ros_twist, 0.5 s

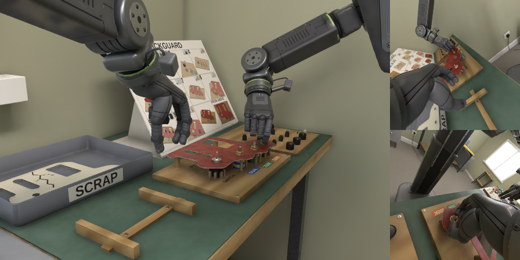R 462 -124 29, -5 5 -100, -76 65 7, 5, tips 14 27 91, 15 53 91, 5 36 60, -8 33 54, -18 33 48. L 384 178 108, 0 0 -100, -38 92 0, 40, tips 13 -13 104, 20 -66 105, 6 -65 105, -8 -34 56, -18 -33 50. Base. Camera -68 461 273, 78 -57 -26, -59 -81 1

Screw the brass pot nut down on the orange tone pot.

right_twist: {linear: {x: 0.002, y: 0.001, z: 0.003}, angular: {x: 0.00, y: 0.00, z: -1.30}}
right_gripper: {position: 0.000}
right_thumb: {thumb_x: 0.002, thumb_y: 0.014, thumb_z: -0.008}
right_index: {index_x: 0.002, index_y: -0.013, index_z: -0.006}
right_middle: {middle_x: 0.000, middle_y: 0.000, middle_z: -0.011}
right_ring: {ring_x: -0.001, ring_y: 0.000, ring_z: -0.008}
right_little: {little_x: 0.002, little_y: 0.000, little_z: -0.007}
left_twist: {linear: {x: -0.001, y: 0.001, z: 0.000}, angular: {x: 0.00, y: 0.00, z: 0.00}}
left_gripper: {position: 0.039}
left_thumb: {thumb_x: 0.000, thumb_y: 0.000, thumb_z: 0.000}
left_index: {index_x: 0.000, index_y: 0.000, index_z: 0.000}
left_middle: {middle_x: 0.000, middle_y: 0.000, middle_z: 0.000}
left_ring: {ring_x: 0.000, ring_y: 0.000, ring_z: 0.000}
left_little: {little_x: 0.000, little_y: 0.000, little_z: 0.000}
cmd_vel: {linear: {x: 0.000, y: 0.000}, angular: {z: 0.000}}
